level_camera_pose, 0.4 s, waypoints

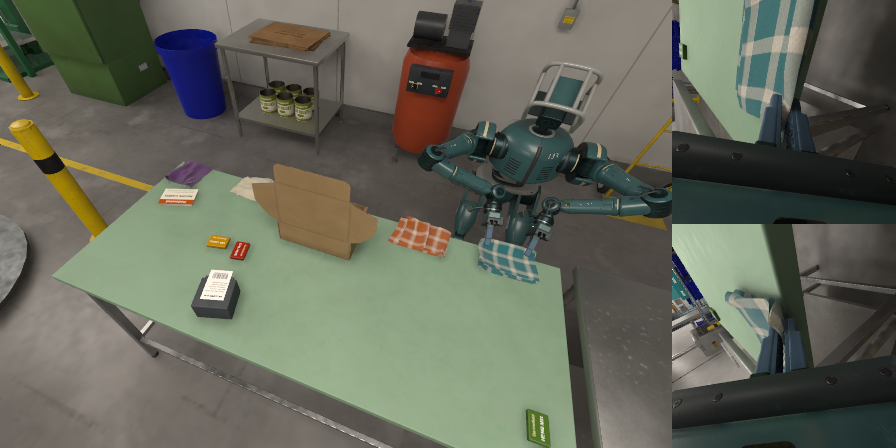R 632 1024 847, -18 60 -78, 22 79 57, 5. L 775 1025 798, -45 61 -66, 22 78 58, 7. Base. Camera 1857, 2 74 68, 100 -2 0
R658756462482560422522579557005 L694756449455561434522578558007 B500500500

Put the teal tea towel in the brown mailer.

R658756462482562423522578558000 L694756449456561435522578558004
